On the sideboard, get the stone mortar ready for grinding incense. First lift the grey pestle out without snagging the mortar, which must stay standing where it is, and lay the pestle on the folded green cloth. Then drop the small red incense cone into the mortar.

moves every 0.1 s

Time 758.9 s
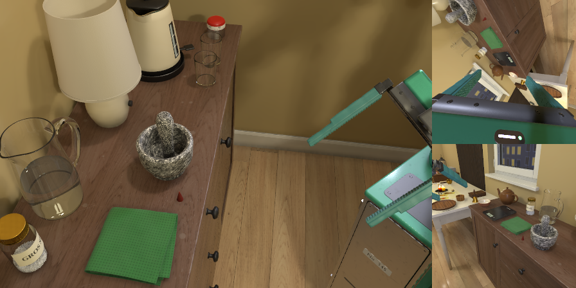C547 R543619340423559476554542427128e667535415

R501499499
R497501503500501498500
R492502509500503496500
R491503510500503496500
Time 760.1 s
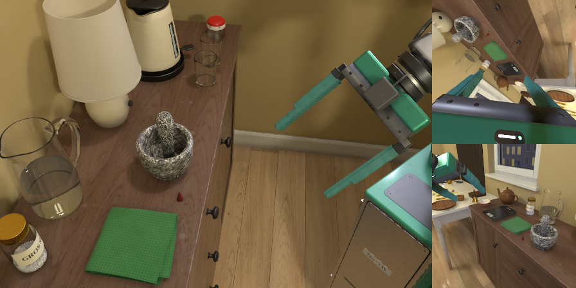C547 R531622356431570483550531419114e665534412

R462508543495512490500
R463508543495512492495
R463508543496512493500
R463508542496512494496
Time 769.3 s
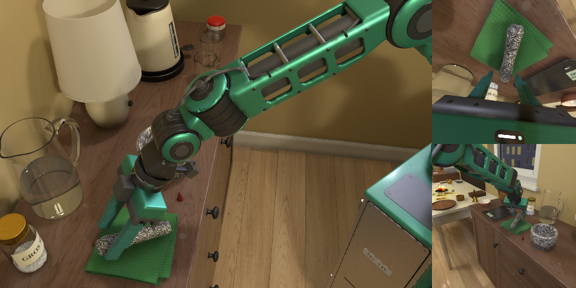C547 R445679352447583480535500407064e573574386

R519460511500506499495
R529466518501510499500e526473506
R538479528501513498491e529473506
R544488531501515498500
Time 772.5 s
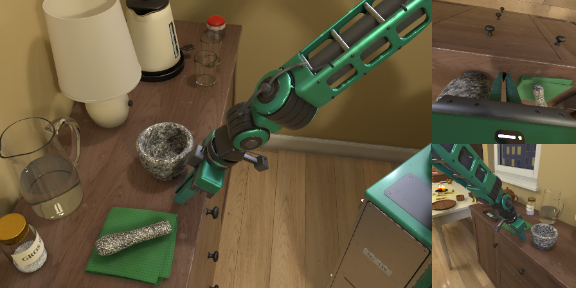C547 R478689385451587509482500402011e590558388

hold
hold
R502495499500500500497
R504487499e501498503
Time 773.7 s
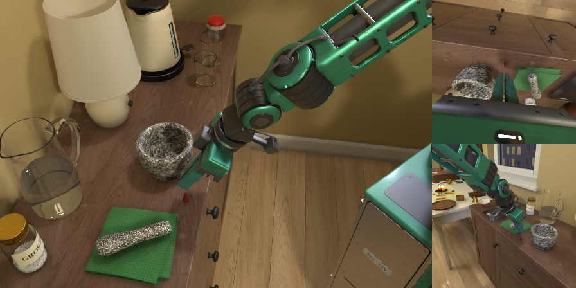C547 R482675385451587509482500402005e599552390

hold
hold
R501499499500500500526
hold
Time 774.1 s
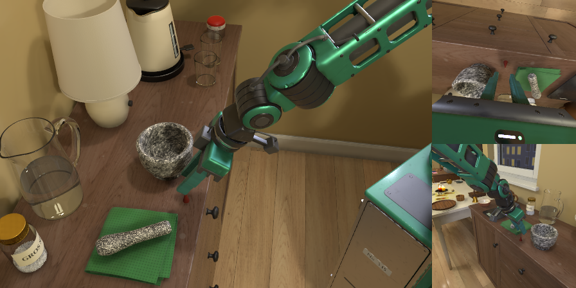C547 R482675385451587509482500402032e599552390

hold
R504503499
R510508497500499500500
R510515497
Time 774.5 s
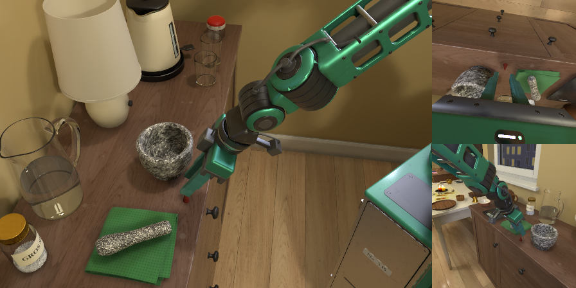C547 R484678384451587509482500402032e599552390

R505522498500499500495
R498524499
R494520500500500500494
R493514500
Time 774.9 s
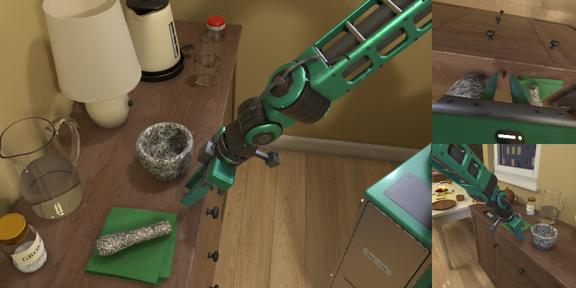C547 R483686384451587509483500401032e595555389

R495511501
R497506500
hold
hold
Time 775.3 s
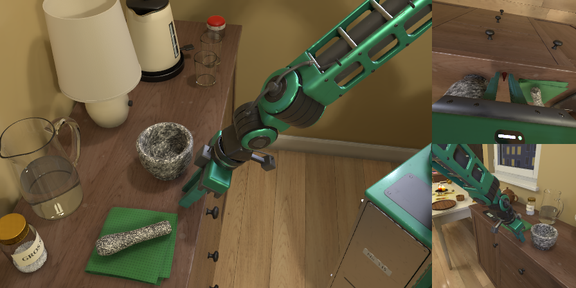C547 R482689385451587508483500402026e592556388

R500499499500500500482
hold
hold
hold
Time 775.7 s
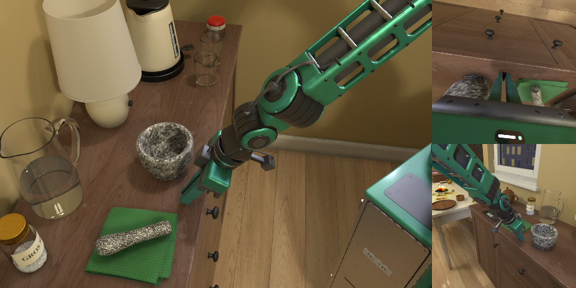C547 R482689385451587508483500402011e592557388

R501498499500500501497
R501490499500500501497
R501481499500500500497
R500473499
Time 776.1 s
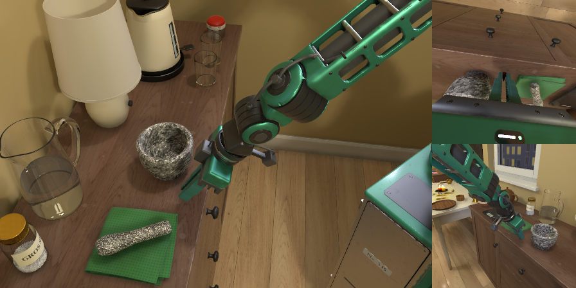C547 R482684385451587508483500402010e594555389

R501471499
R501475499
R501482499
R500493499
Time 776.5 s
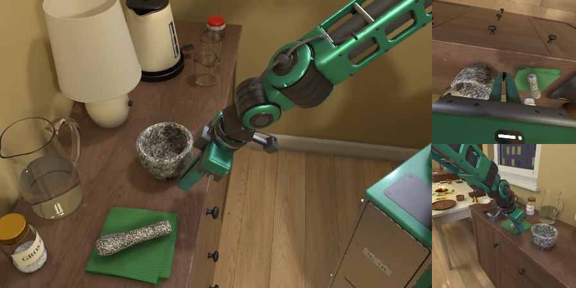C547 R482675385451587508483500402010e599552391

R500496499
hold
R501499499
R501497499
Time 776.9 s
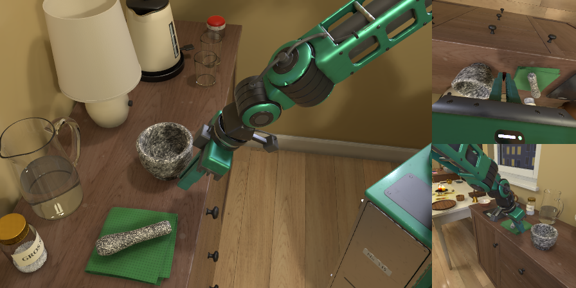C547 R482675385451587508483500402010e599551391

R500486500
R499474504501499500500
R497462515501496500500
R495458528500494500500
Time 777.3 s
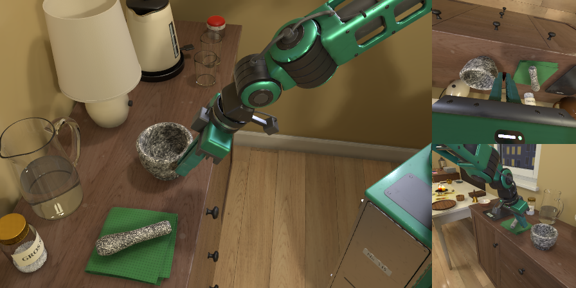C547 R481664389451587507486500401010e603549393

R491461541500492500500
R489475544500491500500
R488499543500492500500
R487519533500493500500e472513515
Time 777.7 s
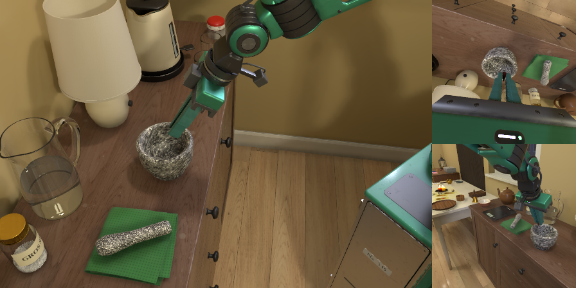C547 R477657406450587502497500400010e606546402

R487535517
R487540506
R488540500
R489534499
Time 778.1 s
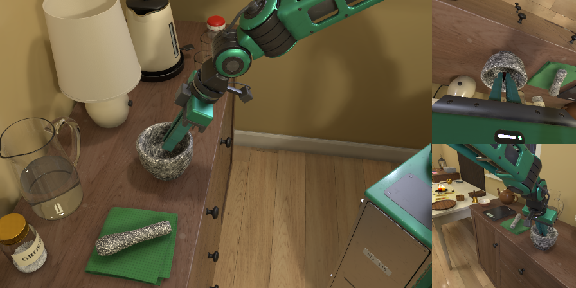C547 R471673409450587500500500400010e595553403

R492524499
R494517498500500501514
R498509499
hold
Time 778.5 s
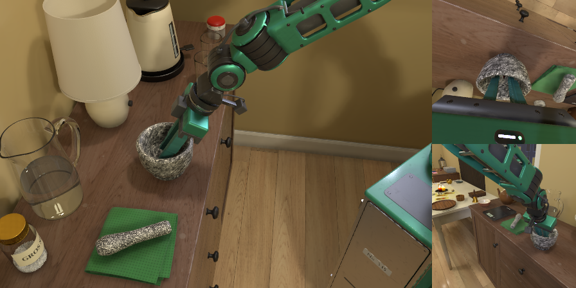C547 R469680409450586500500500400024e589556403

R501499499
hold
hold
hold
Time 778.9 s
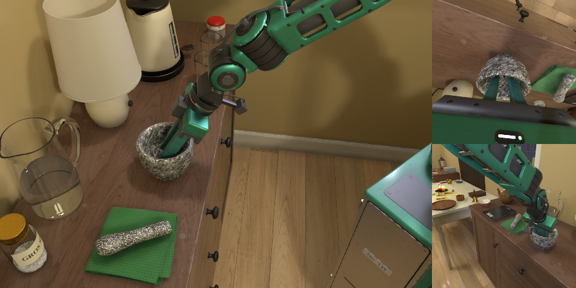C547 R469680409450586500500500400024e589556403

R503491499
R507481499500500499500
R511469499
R512462500500500500505
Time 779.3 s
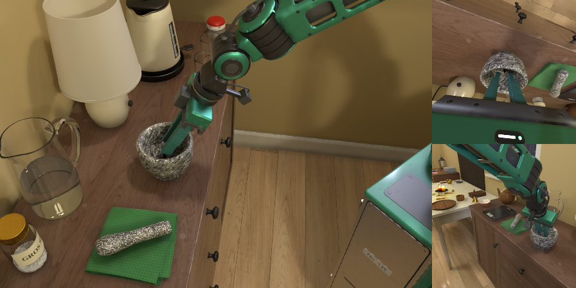C547 R472671409450587500500500400024e594553403

R512458499
R512455499500500500526
R508452499
R505449500500500500518
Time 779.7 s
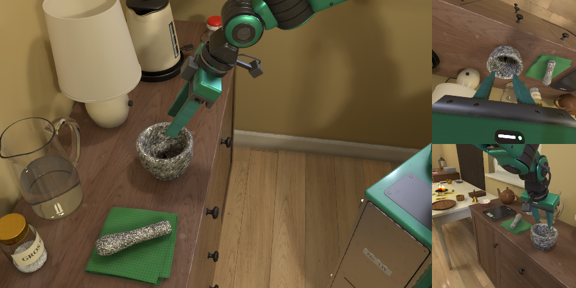C547 R476653409450587500500500400065e605547404

R502453499
R501459499500500500507
R500470499
R500480499
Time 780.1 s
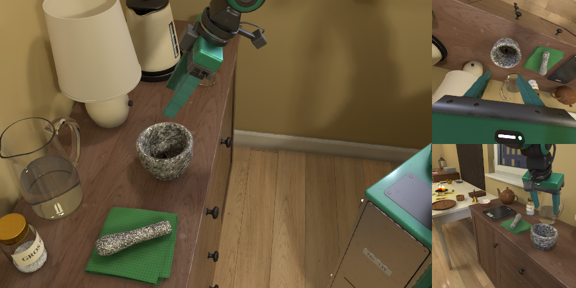C547 R476638410450587500500500400076e611544405

R500490499
hold
R501499499
hold
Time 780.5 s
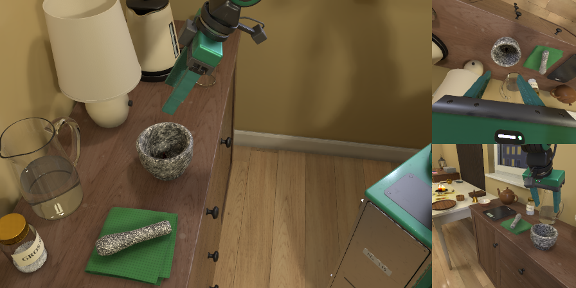C547 R476636410450587500500500400076e611544405

hold
hold
hold
hold
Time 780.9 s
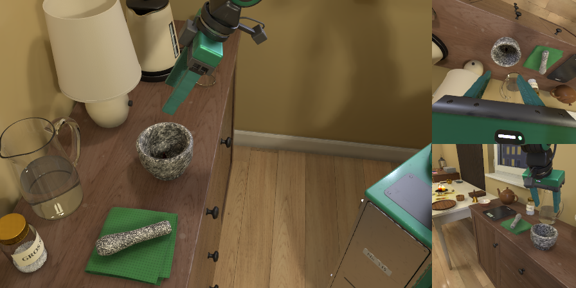C547 R476636410450587500500500400076e611544405

hold
hold
hold
hold
